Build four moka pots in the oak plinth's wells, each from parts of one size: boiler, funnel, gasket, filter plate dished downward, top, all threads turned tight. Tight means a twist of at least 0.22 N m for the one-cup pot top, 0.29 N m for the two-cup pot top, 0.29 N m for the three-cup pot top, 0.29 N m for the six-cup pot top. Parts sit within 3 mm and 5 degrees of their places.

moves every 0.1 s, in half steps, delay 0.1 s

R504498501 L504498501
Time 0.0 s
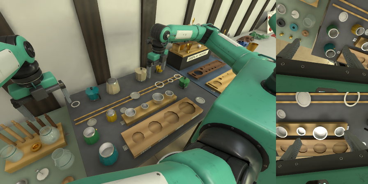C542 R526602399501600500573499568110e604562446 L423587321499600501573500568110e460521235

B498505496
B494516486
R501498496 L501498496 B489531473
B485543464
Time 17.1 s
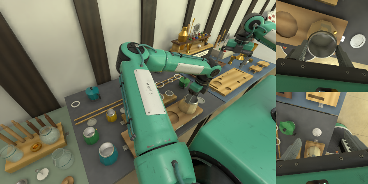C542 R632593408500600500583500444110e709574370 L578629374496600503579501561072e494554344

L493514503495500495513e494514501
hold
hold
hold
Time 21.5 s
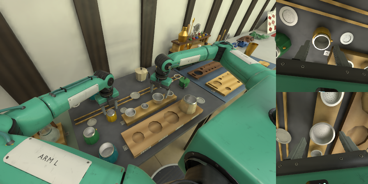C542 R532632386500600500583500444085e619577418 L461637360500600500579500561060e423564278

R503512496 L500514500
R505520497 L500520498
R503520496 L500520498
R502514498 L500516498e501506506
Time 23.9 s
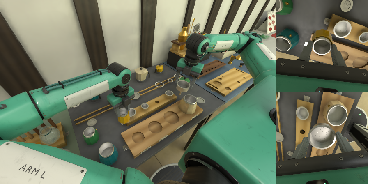C542 R565605378499600500583501444070e647564415 L485619340499600500574500568046e424553271

R574506481 L577542433498492500500e504508527
R542540490 L554552454498494498500
R515568496 L528554476
R500576498e506530499 L510544489
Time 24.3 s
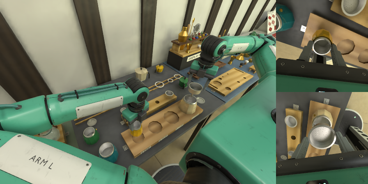C542 R578609375500600500583500444070e662566410 L499628329500600500570500572046e424554276

R498566498e502528500 L501528494
R501538496e500516500
Re500506500
L500500498
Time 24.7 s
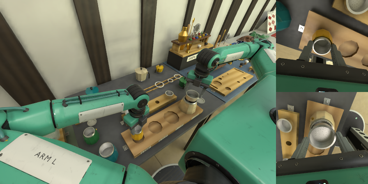C542 R578621374500600500583500444070e663571410 L499633328500600500570500572046e424558278

hold
hold
hold
R500500498
R498500498
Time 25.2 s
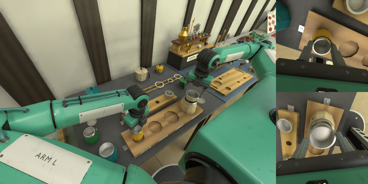C542 R578620375500600500583500444070e663571410 L499633328500600500570500572046e424558277

hold
hold
hold
R502506498
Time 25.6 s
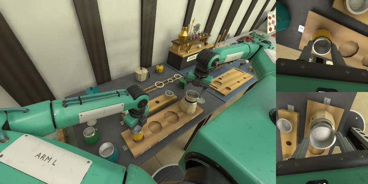C542 R577621375500600500583500444070e663571410 L499633328500600500570500572046e424558277

R502514498
R502512498
R500506498
R500504498
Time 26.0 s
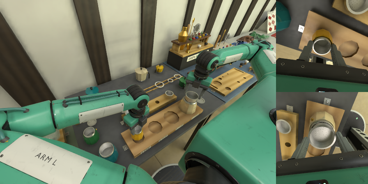C542 R578623375500600500583500444070e663573410 L499633328500600500570500572046e424558277

R500504498
hold
hold
hold
R500510498 L505504493509498509500
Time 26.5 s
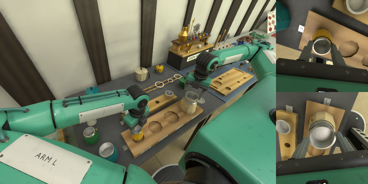C542 R578624375500600500583500444070e663573410 L499633328500600500570500572046e424558277

R500522498 L510508487515496519500
R502524498 L510510487512498514500
R502520498 L508512489
R500512498 L507510491
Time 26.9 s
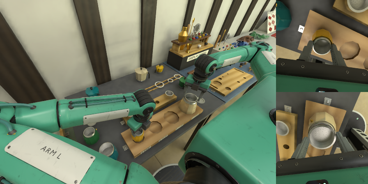C542 R578628375500600500583500444070e664576410 L501635326491599507568501573046e426558282

R500504498 L505504493498500500500
R500500498 L503504496493500493500
L498506502488500486500
L493510503490500488500
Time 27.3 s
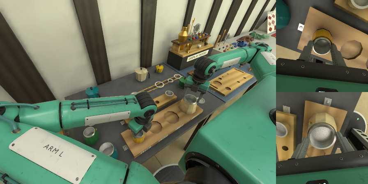C542 R578630375500600500583500444070e664576410 L502637325493600505569501573046e425559282

R500498498500500500515 L495514503493500493514e497508495
L498510500
hold
hold
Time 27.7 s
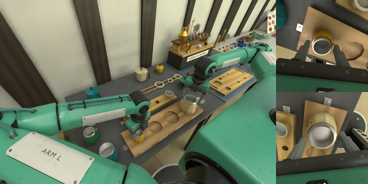C542 R578630375500600500583500444085e664576410 L500639326500600499569501573060e424561280

R501496496 L500496498
R501484496 L500480498
R500470502500500500460 L502462502500498500500
R497452522500498500460 L507458523500496500500
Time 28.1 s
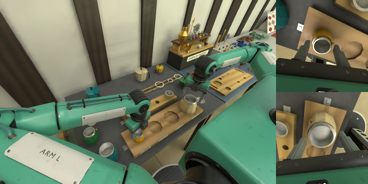C542 R578628375500600500583500444084e664575410 L500637326500600499569501573060e424560279

R495440546500492500460 L512466550500494500500
R490450575500488500460 L520478580500490500500
R489466599500484500460e509488495 L523488601502486500500e536488579
R487482609502482500475e507494497 L526496607502486500500
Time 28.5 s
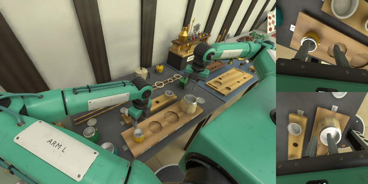C542 R576617387500600499586500449014e666572409 L503631339500600499564501577060e428556287

R487492611502482500500e496498501 L526500607502486500500
R485502611502482500500 L526506605502486500500
R485510611502482500500 L523512601502486500500
R485522609502482500500 L518524580502490500500
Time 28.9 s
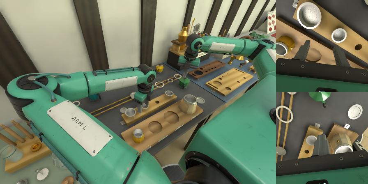C542 R573616411500600499592500462000e666571409 L509631363500600499556501583060e437556304

R483526607502484500500 L512526552502494500500
R484536605502484500500 L505524523502496500500
R485546599502484498500 L499518504
R486562589502484498500e466518513 L498510498
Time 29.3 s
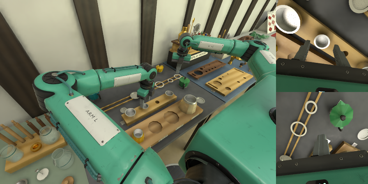C542 R570623435500600499596500473000e660574411 L511636373499600499552501586060e443560313

R488574579504486501500 L501504496
R492578553504492501500
R496578528502496500500
R496570510
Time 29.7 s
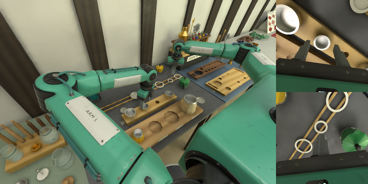C542 R568639449500600499598500481000e654579413 L511638373500600500552501586060e443561314

R498554500
R499530496 L498498498
hold
hold
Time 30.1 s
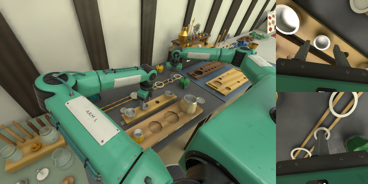C542 R567649450500600500598500482000e653584413 L511638373500600500552500586060e443561314

R500498498
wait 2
L500508498
L501516496
L501518496
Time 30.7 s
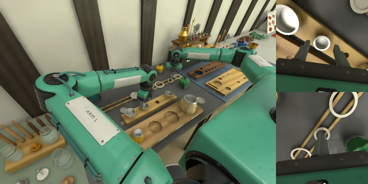C542 R567649450500600500598500482000e653584413 L511639373499600500552501586060e443562314

L500514498
L500510498
hold
hold
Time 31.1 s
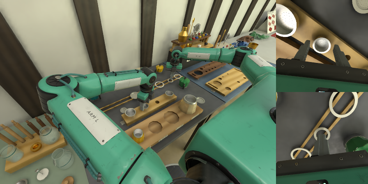C542 R567649450500600500598500482000e653584413 L511642373500600500552501586060e443563314

L498498498500500500476
hold
hold
hold
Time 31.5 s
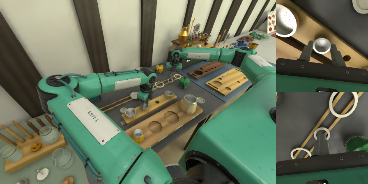C542 R567649450500600500598500482000e653584413 L511642373499600499552501586045e443563314

L501494496
L501468496e501478496
L499442494
L495432477500504500500
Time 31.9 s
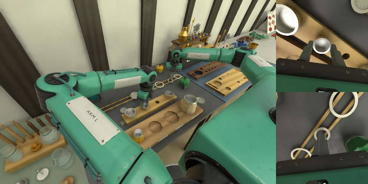C542 R567649450500600500598500482000e653584413 L511636372499600500552500586045e443559313

L489438454500506500500
L481448426500510500500
L477456403500512500500
L476468391500514498500e456478420
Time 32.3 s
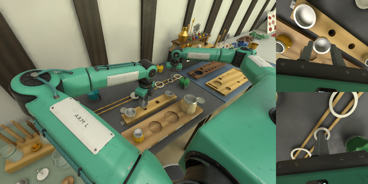C542 R567649450500600500598500482000e653584413 L508625358499600501557500582045e436553302

L475476387498514500500e458486419
L475486387498514500500e459496415
L475494389498514500500
L480506408498512500500
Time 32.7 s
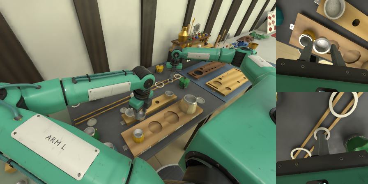C542 R567649450500600500598500482000e653584413 L503621338500600501565500576045e429551288

L486518433498508500500
L493536465
L498546488
L501532496
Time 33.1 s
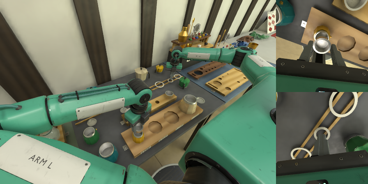C542 R567649450500600500598500482000e653584413 L501628326500600500568500573045e424556277

L500510498
hold
hold
L500508498
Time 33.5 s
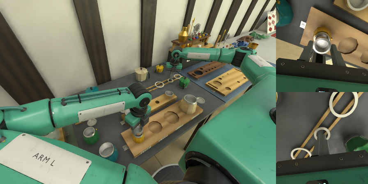C542 R567649450500600500598500482000e653584413 L501630326500600500568500573045e424557277

L500518500
L500516500
L500508498
L500504498
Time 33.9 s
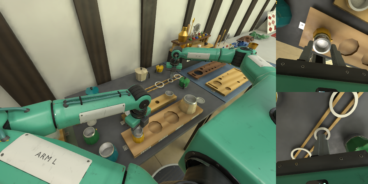C542 R567649450500600500598500482000e653584413 L501632326500600500568500573045e424558278

L500504498
hold
hold
hold
R501508496 L500506498
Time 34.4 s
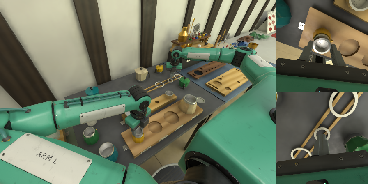C542 R567649450500600500598500482000e653584413 L501633326500600500568500573045e424559278

R501520494 L500514498
R501524494 L500516498
R498518498 L500512498
R498508498 L500506498
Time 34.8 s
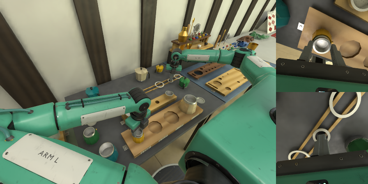C542 R567653449500600500598500482000e653585413 L501636327500600500568500573045e424561279

R500502498500500500511 L501502496500502500515
hold
L500500498
hold
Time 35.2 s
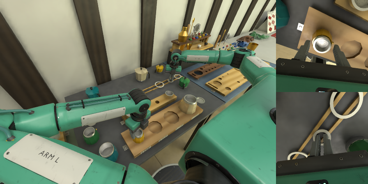C542 R567654450500600500598500482008e652586413 L501637326500600500569500573060e424561279

R500496498 L500496498
R500484498 L500484498e502484498
R499470496 L496472497502500500508
R493454483 L476464498502506500500
R481446463 L447464500500512500500
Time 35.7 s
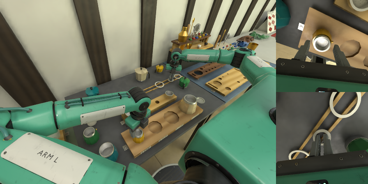C542 R567651450500600500598500482008e652585413 L500634326500600500569500573067e424559278

R467446436e487474506 L417472501500520500500
R454450418e481480507 L394480502500526500500
R450458407e474488508 L386488503500528500500
R449466401e462494510 L386492503500528500500
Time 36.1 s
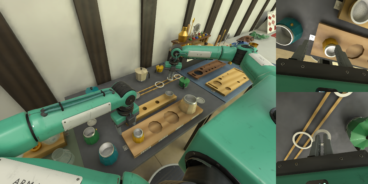C542 R561640438500600500598500482008e651580414 L484628327500600500578500563068e421558261

R449472401e456494511 L386498505500530500500
R448476403e454496511 L386502505500530500500
R449478401e444492511 L386510505500528500500
R449480401e438494511 L394516504500526502500
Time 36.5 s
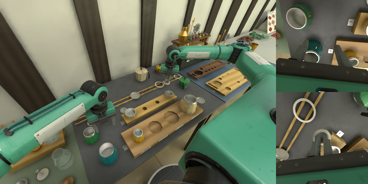C542 R550634417500600500598500482008e643579416 L459627328501600500590499544068e420561244

R447482401 L419522502500522502500
R447482401 L447524502500514502500
R451486401 L478526501500508502500
R449488401 L494520501
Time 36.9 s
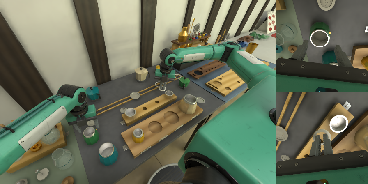C542 R538631396500600500598500482008e629578418 L441632328500600500595500530068e420565239

R449490399 L502510500
R449490399
R449490399
R449492401e402494481
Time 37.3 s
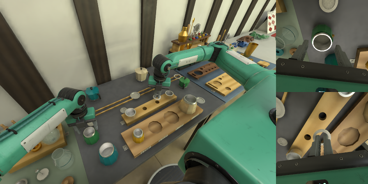C542 R527628374500600500598500482008e609577417 L440635329500600500596500529068e420566239

R447496401e399494474
R449498401
R449500399
R449500399
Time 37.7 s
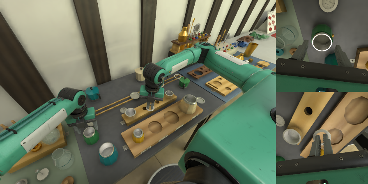C542 R516628353500600500598500482008e587576411 L440635328500600500596500529068e420565239

R449506401
R452510406
R463518425
R477524452
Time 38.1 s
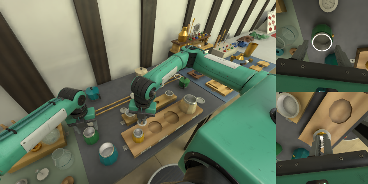C542 R503629330500600500598500482008e563577398 L440635328500600500596500529068e420565239

R490524476
R499518492
R502510500
hold
